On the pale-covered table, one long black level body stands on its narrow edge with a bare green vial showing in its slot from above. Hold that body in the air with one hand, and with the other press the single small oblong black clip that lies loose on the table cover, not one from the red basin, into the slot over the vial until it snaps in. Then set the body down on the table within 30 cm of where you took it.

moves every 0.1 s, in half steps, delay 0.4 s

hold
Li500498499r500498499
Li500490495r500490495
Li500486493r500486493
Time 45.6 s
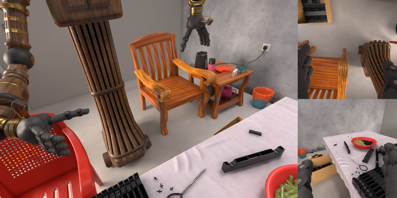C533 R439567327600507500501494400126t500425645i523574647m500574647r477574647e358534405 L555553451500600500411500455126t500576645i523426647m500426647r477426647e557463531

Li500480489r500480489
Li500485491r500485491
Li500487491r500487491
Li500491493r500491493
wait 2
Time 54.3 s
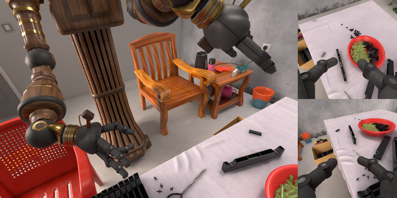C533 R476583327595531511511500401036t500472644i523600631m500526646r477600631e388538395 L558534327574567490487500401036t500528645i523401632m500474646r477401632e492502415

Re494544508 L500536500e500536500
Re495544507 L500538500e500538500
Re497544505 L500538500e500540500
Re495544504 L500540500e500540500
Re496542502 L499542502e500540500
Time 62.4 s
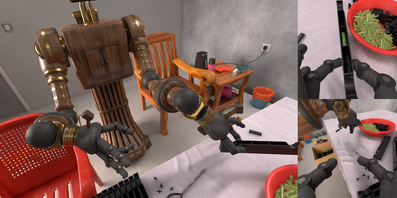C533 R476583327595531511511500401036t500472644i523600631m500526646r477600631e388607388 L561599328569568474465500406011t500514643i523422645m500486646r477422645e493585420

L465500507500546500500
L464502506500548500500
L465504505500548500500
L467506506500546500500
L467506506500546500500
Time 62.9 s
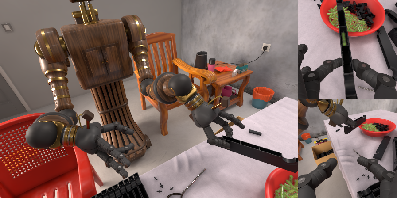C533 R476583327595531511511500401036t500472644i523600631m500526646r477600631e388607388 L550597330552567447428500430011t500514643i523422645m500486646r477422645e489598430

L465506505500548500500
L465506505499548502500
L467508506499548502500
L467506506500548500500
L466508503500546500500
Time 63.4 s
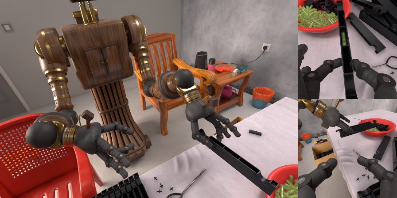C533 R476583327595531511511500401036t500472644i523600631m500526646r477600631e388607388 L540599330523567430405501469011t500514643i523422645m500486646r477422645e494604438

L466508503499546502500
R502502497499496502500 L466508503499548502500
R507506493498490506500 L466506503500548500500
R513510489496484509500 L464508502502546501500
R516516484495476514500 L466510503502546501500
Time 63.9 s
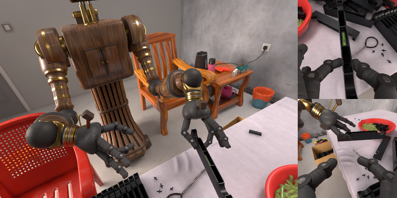C533 R476583327594531511512500401036t500472644i523600631m500526646r477600631e388607388 L528602332486567427402500518011t500514643i523422645m500486646r477422645e502604441

R518518478493470517500 L466508503500548500500
R519518479493470517500 L466508500500548500500
R521520481493472517500 L466508500499546502500
R519520479493472517500 L464508502499546502500
R517516483494472515500 L467506501500544500500
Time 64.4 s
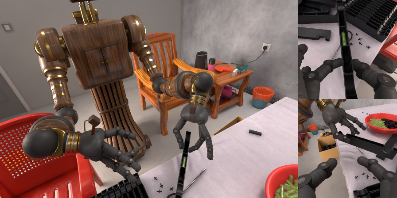C533 R480588323586542529533498405036t500472644i523600631m500526646r477600631e395597379 L518604332456567441420500560011t500514643i523422645m500486646r477422645e507599438

R515514486495476514500 L470506501500538500500
R511512488495482511500 L477504501500528500500
R509508491496488509500 L484502501500520500500
R505504496498494506500 L489500502500512500500
R503500500499498502500 Lt500478490m500538476
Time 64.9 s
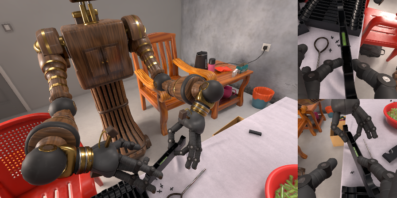C533 R485593319571554546554499416036t500472644i523600631m500526646r477600631e406575368 L509606333436567461448500585011t500514643i523422645m500486646r477422645e509590430

R500500500
hold
hold
R507510505
R513522509 L500500500500502500500
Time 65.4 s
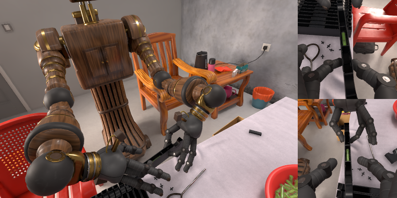C533 R486594318566557549560500420036t500472644i523600631m500526646r477600631e409566365 L507607333433567468457500590011t500514643i523422645m500486646r477422645e509587427

R518534516
R520542517501502498500 L500498500
R520542514
R515536510
R509528509
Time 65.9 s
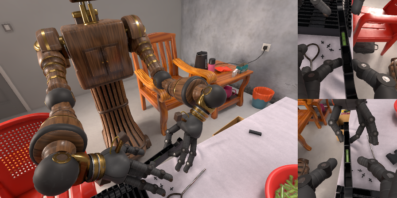C533 R488599319566557549560500420036t500472644i523600631m500526646r477600631e410568367 L507607333432567468457500590011t500514643i523422645m500486646r477422645e509586427

R505520506
hold
R500500500
hold
hold
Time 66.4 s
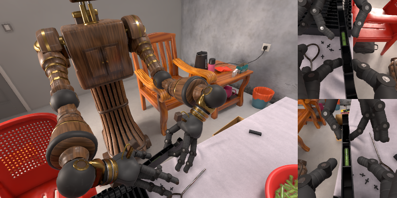C533 R492608322567557549559500419036t500472644i523600631m500526646r477600631e411570369 L507607333433567468457500590011t500514643i523422645m500486646r477422645e509586427

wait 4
Rt500504500i500503498m500496500r500503498
hold
Rt500504500m500496500
Rt500504500m500496500
Rt500504500m500496500
Rt500504500m500496500
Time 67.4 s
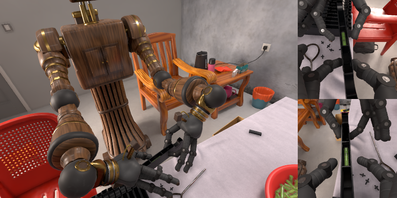C533 R492608322567557549559500419031t500475644i523602630m500523646r477602630e411570369 L507607333433567468457500590011t500514643i523422645m500486646r477422645e509586427

Rt500504500m500496500
Rt500504500m500496500
Rt500504500m500496500
Rt500504500m500496500
Rt500504500m500496500
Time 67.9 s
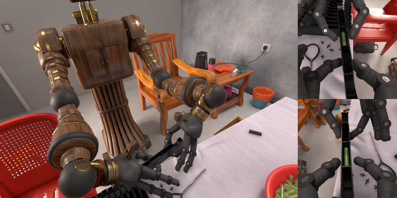C533 R492608322567557549559500419021t500479644i523603629m500518646r477603629e411570369 L507607333433567468457500590011t500514643i523422645m500486646r477422645e509586427

Rt500499500m500500501
Rt500509497i500497502m500486494r500497502
Rt500518492i500494505m500471485r500494505
Rt500526486i500494505m500463476r500494505
Rt500525487i500494505m500465478r500494505
Rt500526487i500494505m500464477r500494505
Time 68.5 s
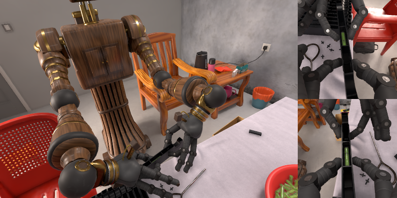C533 R492608322567557549559500419015t500482645i523602629m500515647r477602629e411570369 L507607333433567468457500590011t500514643i523422645m500486646r477422645e509586427

Rt500525487i500493505r500493505
Ri500493504r500493504
Ri500493504r500493504
Ri500493504r500493504
Ri500493504r500493504 Lt500489496m500521490
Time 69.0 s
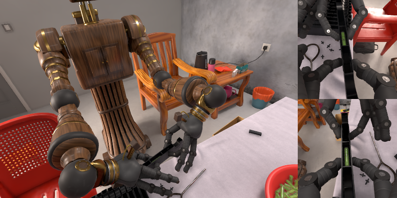C533 R492608322567557548559500419010t500484644i523593637m500512646r477593637e411570369 L507607333433567468457500590011t500514644i523422645m500486646r477422645e509586427

Ri500493504r500493504 Lt500499500m500501500
Lt500501500m500499500
Ri500496502r500496502 Lt500503500m500498500
Lt500504499m500498499
Lt500509500i500493497m500493500r500493497
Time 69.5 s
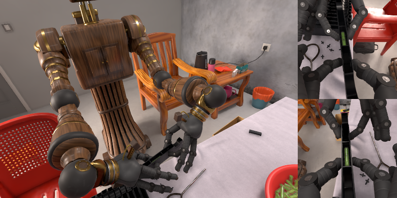C533 R492608322567557548559500419010t500484644i523583643m500512646r477583643e411570369 L507607333433567468457500590012t500515644i523422645m500485646r477422645e509586427

Lt500510500i500487493m500492500r500487493
Lt500508501i500482490r500482490
Li500484490m500496500r500484490
Li500489492r500489492
L503486502i500494495r500494495
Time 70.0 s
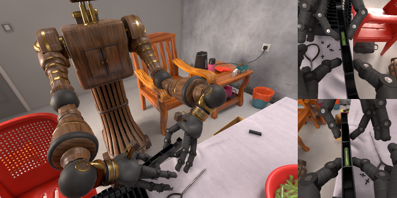C533 R492608322567557548559500419010t500485644i523578645m500512646r477578645e411570369 L507607333432567468457500590024t500521644i523419643m500479646r477419643e509586427

L508462503i500497497r500497497
L517452504501488496500i500496496r500496496
L527462507503470490500i500497497r500497497
R503496507499500504500 L542478513505456486500i500496496r500496496
R508492516496502509500 L559490517505450486500
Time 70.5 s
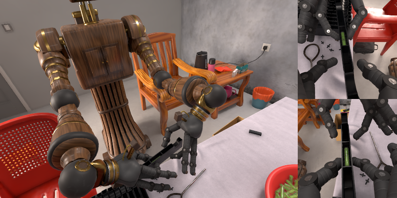C533 R492608322567557549559500419010t500485644i523578645m500512646r477578645e411570369 L507605333432567468457500590035t500527645i523400632m500474646r477400632e510585426

R515490528494504515500 L573498522506446487500
R519488538489504522500 L582502529507446490500
R521486539487506525500 L590506532509446491500
R519488536489506522500 L596508534507444493500
R515490528493504517500 L601510535509444494500
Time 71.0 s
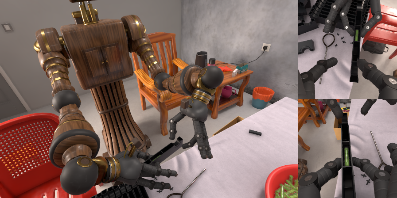C533 R493608324564561547558502418010t500485644i523578645m500512646r477578645e413575372 L520598336455574450428503570035t500527645i523400632m500474646r477400632e511594434

R511492520495502514500 L605512535508444496500
R507494510497500508500 L608516535508444496500
R502496504498500503500 L608516535508444499500
R499500502 L605516535507444500500
L605518535507444500500
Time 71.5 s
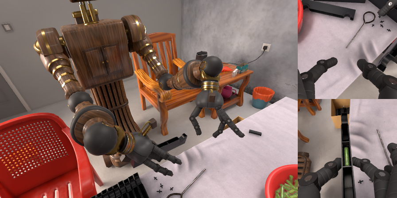C533 R498605333553576538553505415010t500485644i523578645m500512646r477578645e420580381 L547600345490581442403505523035t500527645i523400632m500474646r477400632e519598444

L601520535504444501500
R500498500 L594522533504444501500
L586524531503444502500
L578524528499444502500
L561524524497448500500
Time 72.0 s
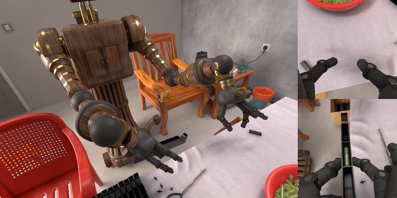C533 R498605334551578536553505415010t500485644i523578645m500512646r477578645e421580381 L578605355520585450405505470035t500527645i523400632m500474646r477400632e527595449

L542522517496456499500
L523518509494466498500
L509514504494476498500
L502508501497484498500
L500504500
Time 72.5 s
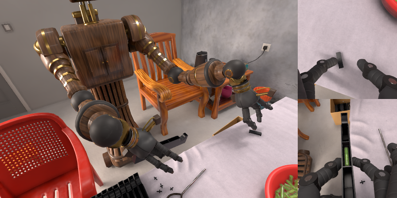C533 R498605334551578536553505415010t500485644i523578645m500512646r477578645e421580381 L600612363539585466432503427035t500527645i523400632m500474646r477400632e530592449

hold
hold
hold
L499498502
L499502502t500498500i500497497m500503500r500497497
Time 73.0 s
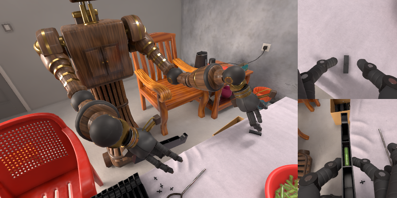C533 R498605334551578537553505415010t500485644i523578645m500512646r477578645e421580381 L602615363546584470445501417035t500527645i523400632m500474646r477400632e529593448

L499508504t500495499i500499499m500509498r500499499
L499516504499500502500t500498500i500497497m500503500r500497497
L498524503t500501500m500498500
L498526503
L498526503m500497501
L499522502
L499518502
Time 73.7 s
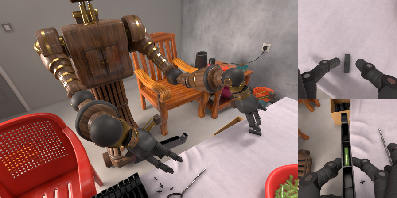C533 R498605334551578537553505415010t500485644i523578645m500512646r477578645e421580381 L602619364545584470445500417029t500525644i523401633m500478646r477401633e528594449

L500512500
L500508500
L500504500
hold
hold
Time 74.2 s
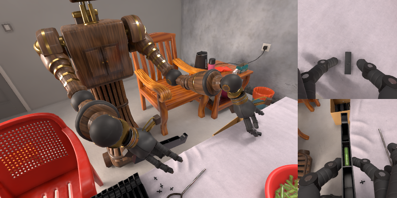C533 R498605334551578537553505415010t500485644i523578645m500512646r477578645e421580381 L601625364545584470445500417034t500526644i523401633m500475647r477401633e527596451

hold
hold
hold
L499496502
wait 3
L500502500
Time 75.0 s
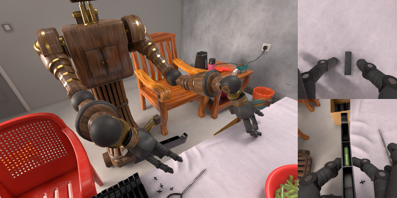C533 R498605334551578537553505415010t500485644i523578645m500512646r477578645e421580381 L601625365545584470445500417034t500526644i523401633m500475647r477401633e527596451

hold
hold
L500500500
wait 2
L499500502
L499502502
hold
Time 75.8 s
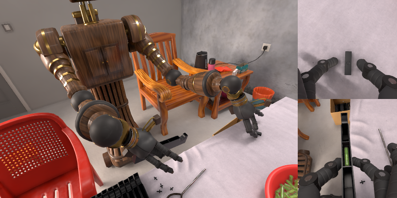C533 R498605334551578537553505415010t500485644i523578645m500512646r477578645e421580381 L601626364545584470445500417034t500526644i523401633m500475647r477401633e527596451

hold
Lt500496501m500506500
hold
Lt500496500
Lt500494500m500506500
Lt500494500m500506500
Lt500494500m500506500
Lt500494500m500506500
Lt500494500m500506500
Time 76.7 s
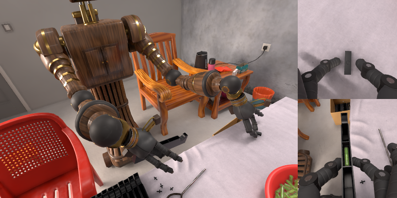C533 R498605334551578537553505415010t500485644i523578645m500512646r477578645e421580381 L601626364545584470445500417026t500524645i523401633m500481647r477401633e527596451

Lt500494500m500506500
Lt500494499m500506499
Lt500497499m500504498
Lt500494497i500498499m500509495r500498499
L500492503500502500500i500502502r500502502
